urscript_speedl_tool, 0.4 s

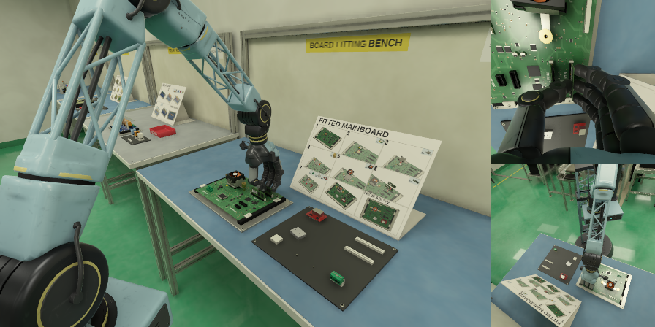R 51 470 851, 12 99 9, 77 -15 62, 0, tips 0 -12 175, 30 8 177, 0 8 178, -30 9 177. Base. Camera 527, -2 41 91, 100 5 0

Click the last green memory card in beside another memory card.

speedl(in_tool([0.000, -0.002, 0.022, 0.00, 0.00, 0.00]), a=5)
rq_move(255)
set_thumb([0.000, 0.000, 0.000])
set_index([0.000, -0.005, -0.002])
set_middle([0.000, 0.002, 0.000])
set_ring([0.000, 0.000, 0.000])
set_base([0.000, 0.000, 0.000])
